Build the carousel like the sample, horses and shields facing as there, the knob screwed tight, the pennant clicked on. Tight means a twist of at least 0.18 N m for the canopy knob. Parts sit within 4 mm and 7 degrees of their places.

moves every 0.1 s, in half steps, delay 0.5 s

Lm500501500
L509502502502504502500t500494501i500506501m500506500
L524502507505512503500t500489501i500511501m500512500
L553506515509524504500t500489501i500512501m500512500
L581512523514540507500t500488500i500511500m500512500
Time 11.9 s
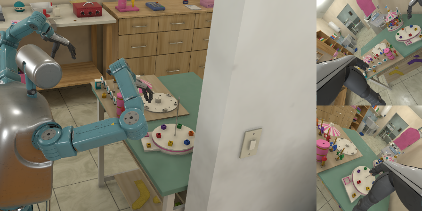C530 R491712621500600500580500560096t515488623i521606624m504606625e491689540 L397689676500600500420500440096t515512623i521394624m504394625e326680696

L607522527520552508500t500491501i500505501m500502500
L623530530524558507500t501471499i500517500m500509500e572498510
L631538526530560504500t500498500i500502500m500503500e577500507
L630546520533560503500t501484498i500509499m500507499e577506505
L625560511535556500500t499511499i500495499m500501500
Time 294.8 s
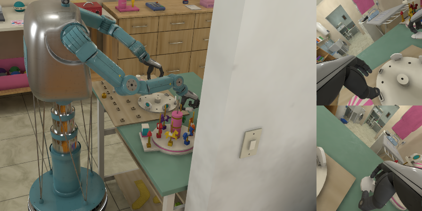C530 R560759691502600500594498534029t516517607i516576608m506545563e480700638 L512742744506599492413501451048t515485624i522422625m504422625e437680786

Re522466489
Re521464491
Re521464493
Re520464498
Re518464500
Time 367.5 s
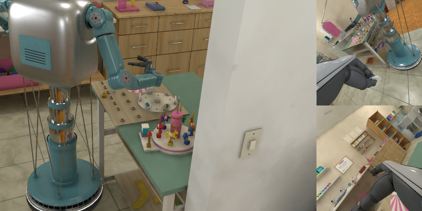C530 R481719761410494543543502590096t515488623i521606624m504606625e466706669 L300751824501600499404502529001t515461625i521446626m504445625e269661779

hold
hold
hold
hold
B500500499
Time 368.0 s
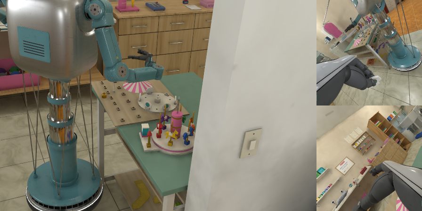C530 R481711761410494543543502590096t515488623i521606624m504606625e462700673 L300743824502600499404502529001t515461625i521446626m504445625e270660775

B500499493
B500499484
B500498473
B501497463
B501496454
B501496446
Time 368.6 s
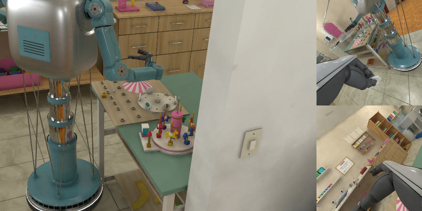C530 R481712761410494543543502590096t515488623i521606624m504606625e462700673 L300743824501600499404502529001t515461625i521446626m504445625e270660775

B500495439
B500495433
B501495427
B501494423
Lt502482494m500505498 B501494421
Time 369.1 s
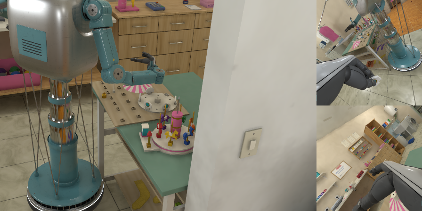C530 R489712747417494555555502584096t515488623i521606624m504606625e457700660 L317743833501600499409502542001t515461625i521446626m504445625e284660791

B501494421
B501494421
B500494422
B500494425
B501494430
